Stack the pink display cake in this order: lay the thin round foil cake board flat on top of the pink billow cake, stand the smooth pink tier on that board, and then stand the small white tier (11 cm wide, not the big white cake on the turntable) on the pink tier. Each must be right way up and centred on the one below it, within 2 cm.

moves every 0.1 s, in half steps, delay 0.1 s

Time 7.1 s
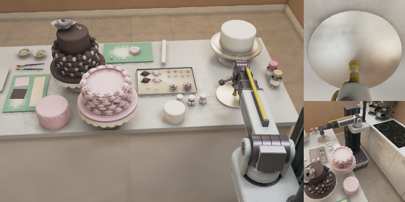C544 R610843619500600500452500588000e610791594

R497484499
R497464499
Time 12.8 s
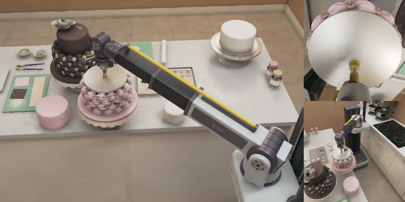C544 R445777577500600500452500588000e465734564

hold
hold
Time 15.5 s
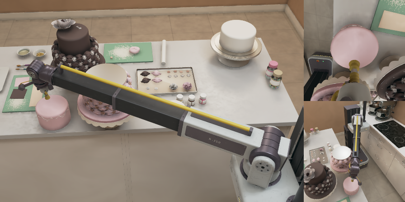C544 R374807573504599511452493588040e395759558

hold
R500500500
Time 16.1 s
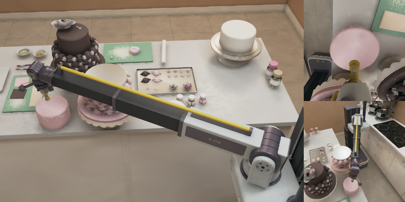C544 R374809573504599511452492588000e395763558

R501556497
R501544497
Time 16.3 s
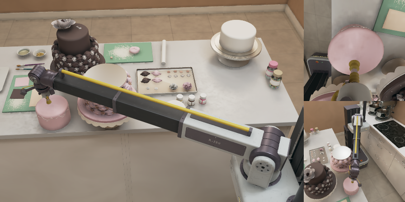C544 R374815573504599511452493588000e395766558

R502532499
R500522500
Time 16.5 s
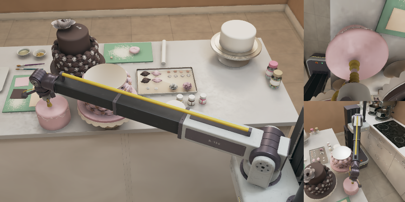C544 R374819572504599511452492588000e395770558

hold
R500502500
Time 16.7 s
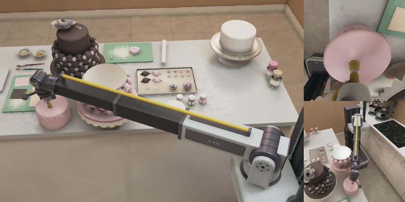C544 R374820573504599511452492588000e395773558

hold
R500502500501500502500
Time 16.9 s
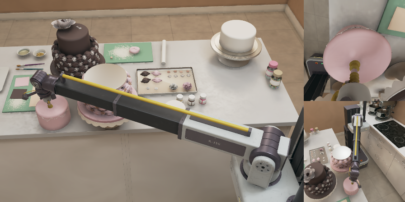C544 R374821573504599510452493588000e395773558

hold
hold
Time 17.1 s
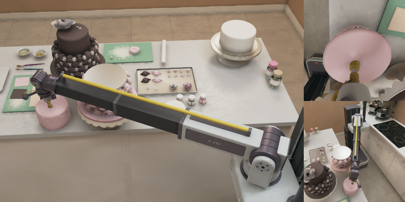C544 R374821573503599510452493588000e396773558

R500484500
R500464500
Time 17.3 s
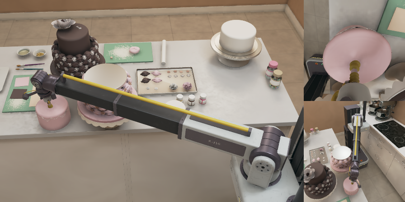C544 R374821573503599510452493588000e396773558

R502436499
R504414499
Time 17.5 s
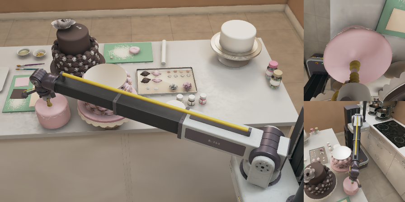C544 R374814572503599510452492588000e396767558

R504398501
R506386500
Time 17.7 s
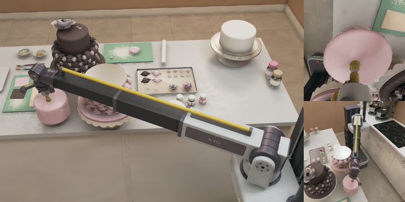C544 R374807572503599510452492588000e396763558

R511384500
R515384501
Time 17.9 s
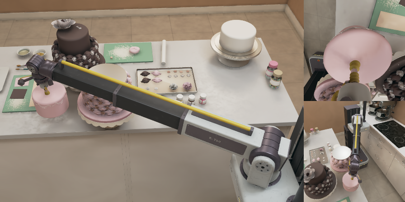C544 R375795572503599510452492588000e396753558

R520384501
R523384500
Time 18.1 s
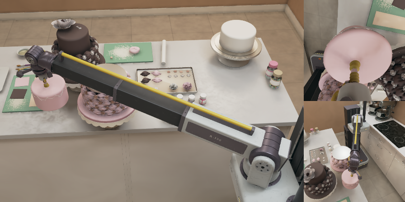C544 R377784573503599510452492588000e398742558

R532386501
R541392502
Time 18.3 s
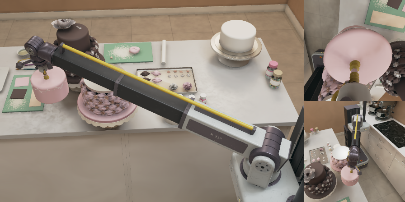C544 R380769573503599510452492588000e401726558

R549396501
R556398501
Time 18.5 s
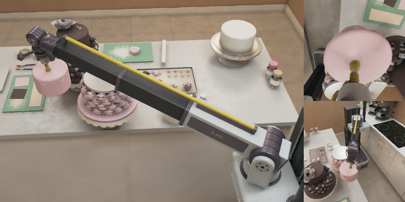C544 R384761573503599510452492588000e404721558

R568406501
R582420502
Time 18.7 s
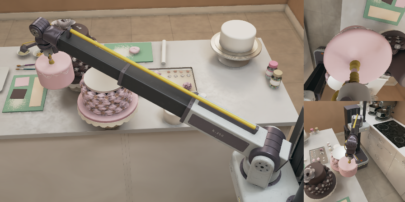C544 R390750573503599510452492588000e409712558

R595436504
R604450505
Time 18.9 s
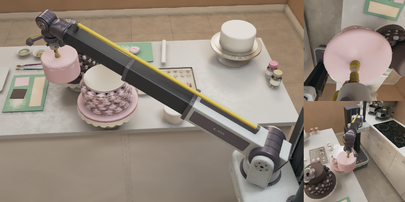C544 R399743573503599510452492588000e417704558

R608464506
R610478505
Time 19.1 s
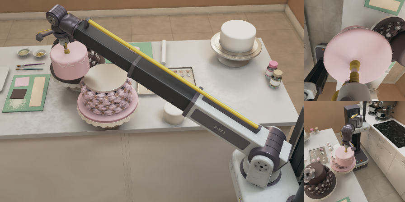C544 R413738574503599510452492588000e432699558

R615494505
R610508505497500499500
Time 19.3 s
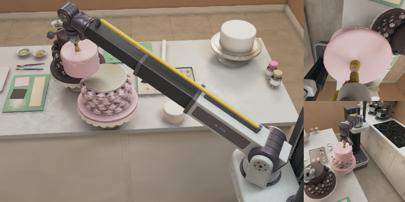C544 R422737574503599510452492588000e438698558

R598520505
R575530503498500501500
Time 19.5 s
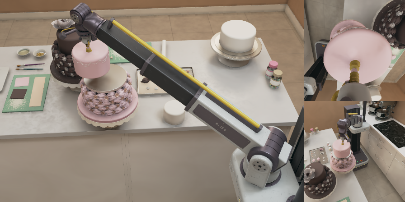C544 R433739575503600509452494588000e450699559

R552538503
R532538501
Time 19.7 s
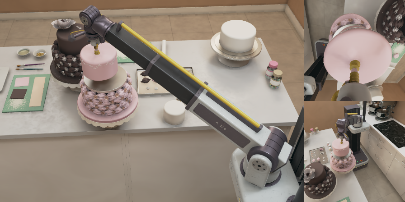C544 R442744575503600509452494588000e460705559

R517530500500500500500
R508522499
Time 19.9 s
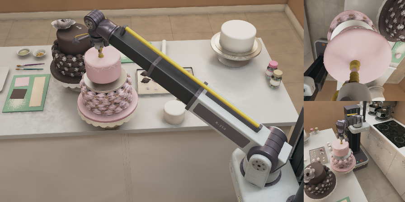C544 R444747575503600508452494588000e462707559

R502512499
R500502500
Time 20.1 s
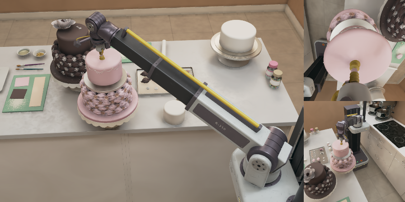C544 R444749575503600508452494588000e463709559

hold
hold
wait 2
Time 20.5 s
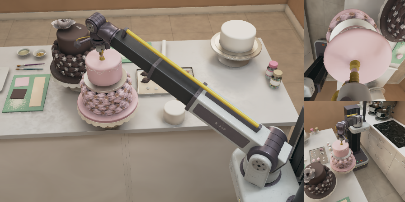C544 R444749575503600508452494588000e463710559

R500502500
R500506500
R500508500
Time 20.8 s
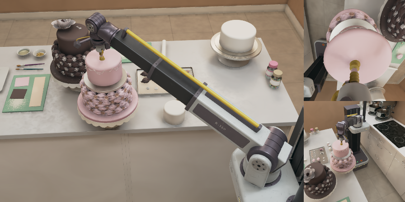C544 R444750575503600508452494588000e463711559

R502508499
R502508499
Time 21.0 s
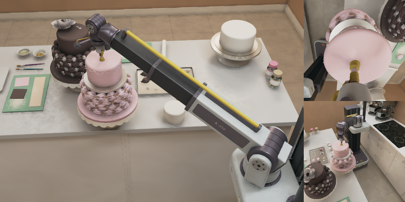C544 R444751575503600508452494588000e463712559

R500496500
hold
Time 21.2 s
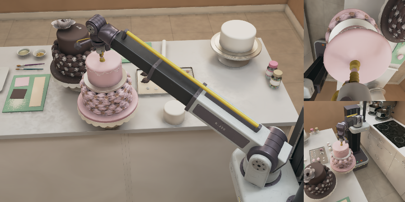C544 R444752575502600508452494588000e463712559

hold
hold
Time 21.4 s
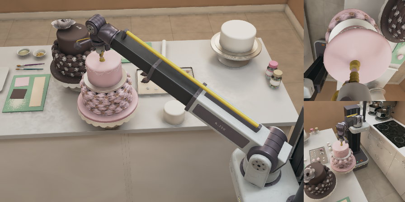C544 R444751575503600508452494588000e463712559

hold
hold
R502498499500500500530
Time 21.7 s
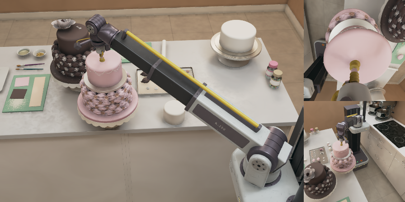C544 R444751575503600508452494588000e463712559

R502500499
hold
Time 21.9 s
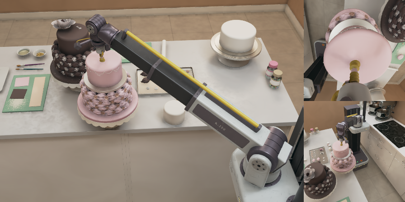C544 R444751575503600508452494588000e463712559

hold
hold
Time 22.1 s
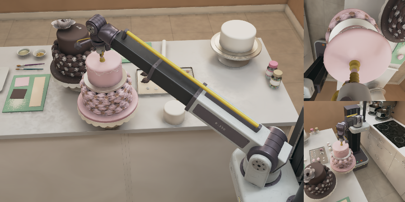C544 R444751575503600508452494588040e463712559

R504488499
R511470500
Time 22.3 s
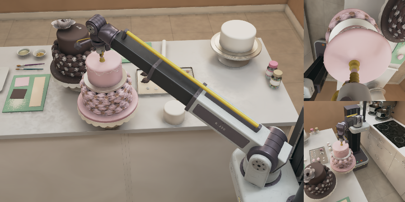C544 R444751575503600508452494588040e463711559

R535458502
R569454503501500502500
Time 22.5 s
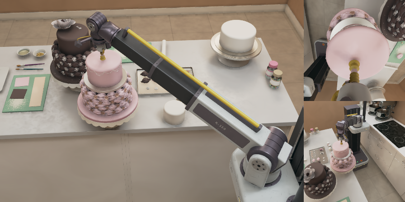C544 R447746575503600508452494588040e465707559

R594472502
R605498502499500503500
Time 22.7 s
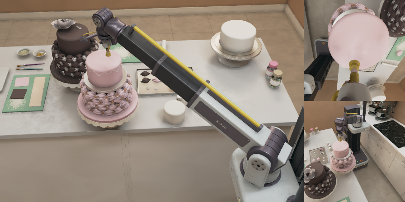C544 R454743575502600508452493588040e470705559

R604526505499500504500
R599544504499500504500
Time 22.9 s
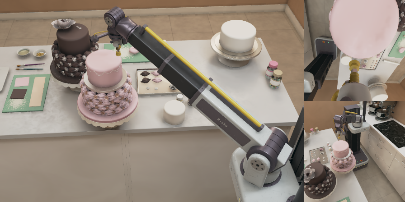C544 R465744576501600508452493588040e480705559

R593558505499500504500
R585568505499500504500
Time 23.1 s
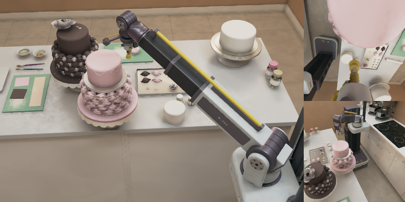C544 R478751576498600508453492588040e496713558

R580574505499500504500
R580576505501500504500
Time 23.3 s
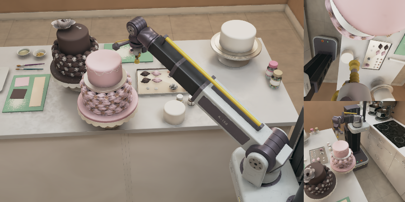C544 R486759577497600508453492588040e505720558

R579578506502500506500
R576578504500500506500
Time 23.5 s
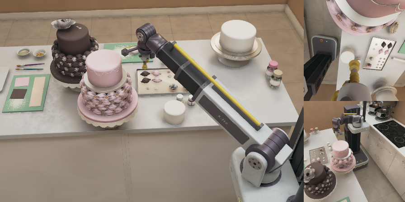C544 R493765577495600508453491588040e510724557

R574580505
R574582505499500503500
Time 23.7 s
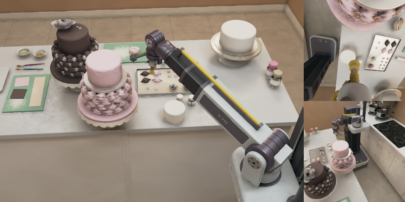C544 R503775578493599508453490588040e522735557

R572582504501498504500
R572584504501500504500
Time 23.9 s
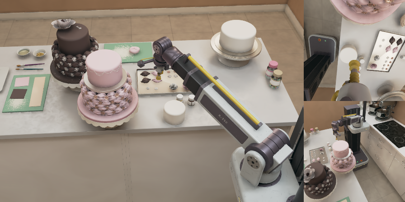C544 R508782578492599508453489588040e526739557

R567586503
R561590504500500500500
